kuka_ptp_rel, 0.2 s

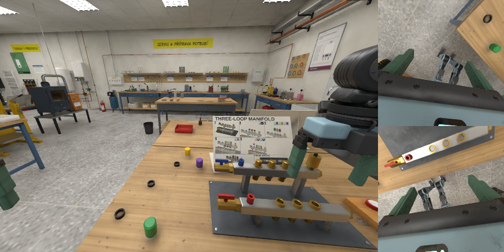R joints 149 64 -83 112 -64 114 -108, 402 -326 261, 0 1 -100, -29 -96 -1, 110. L joints 159 64 -94 112 -62 111 -110, 402 332 259, -1 0 -100, 30 -95 -1, 110. Torso joints 359. Base. Head -7 20. Camera 222 -10 451, 93 -12 -34, -13 -99 0

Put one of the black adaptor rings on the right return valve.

R: PTP_REL {A1 -0.01, A2 -0.21, A3 -0.03, A4 -0.07, A5 0.00, A6 -0.02, A7 0.12}
L: PTP_REL {A1 -0.07, A2 0.11, A3 -0.04, A4 -0.10, A5 -0.10, A6 0.00, A7 -0.21}
SET_base({forward 5.5, left -12.3, turn_left -0.86})
